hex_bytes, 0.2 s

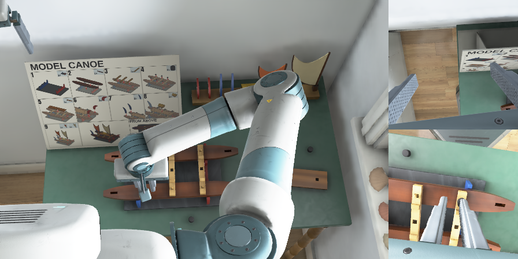R -128 1250 395, 0 100 0, -100 0 -5, 22. L -481 1003 671, 0 100 0, 99 0 15, 128. Base. Camera 1362, 0 91 41, 100 0 0

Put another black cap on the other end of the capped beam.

81D7D07EF800800800D417FA8017FC800800800000800800800
